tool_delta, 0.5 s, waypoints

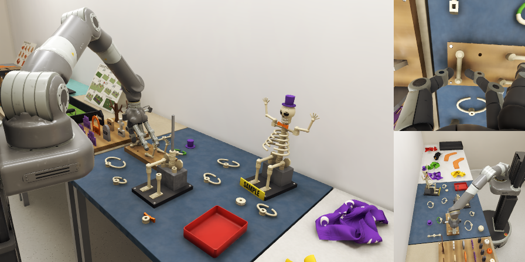R -266 582 1317, 3 100 3, 71 0 -71, 24, tips 0 -25 176, 30 125 157, 0 22 178, -30 125 157. Base. Camera 636, 2 37 93, 100 -5 0

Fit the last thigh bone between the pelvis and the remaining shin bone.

R500501509500500500495t500503500i500500499m500496500r500500500
